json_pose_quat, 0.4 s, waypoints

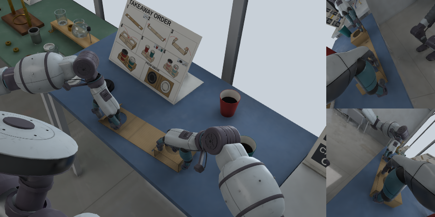R 588 -82 60, 0 20 -98, 0 98 20, 54, tips 21 8 153, 21 110 155, 9 54 93. L 591 242 11, 1 16 -99, -1 99 16, 30, tips 24 -23 135, 25 -92 135, 8 -54 92. Base. Camera 9 -501 1067, 54 42 -73, 62 -79 0
{"right": {"position": [0.588, -0.082, 0.060], "rotation": [0.002, -0.001, 0.995, 0.100], "gripper": 0.054, "thumb": [0.021, 0.008, 0.153], "index": [0.021, 0.110, 0.155], "middle": [0.009, 0.054, 0.093]}, "left": {"position": [0.591, 0.242, 0.011], "rotation": [0.005, -0.002, 0.997, 0.081], "gripper": 0.030, "thumb": [0.024, -0.023, 0.135], "index": [0.025, -0.092, 0.135], "middle": [0.008, -0.054, 0.092]}, "base": [0.000, 0.000, 0.000]}

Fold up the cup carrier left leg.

{"right": {"position": [0.590, -0.082, 0.050], "rotation": [0.001, 0.001, 0.997, 0.080], "gripper": 0.040, "thumb": [0.021, 0.007, 0.153], "index": [0.022, 0.103, 0.155]}, "left": {"position": [0.592, 0.255, 0.006], "rotation": [0.003, -0.001, 0.998, 0.057], "gripper": 0.029, "thumb": [0.024, -0.024, 0.133], "middle": [0.008, -0.054, 0.093]}}
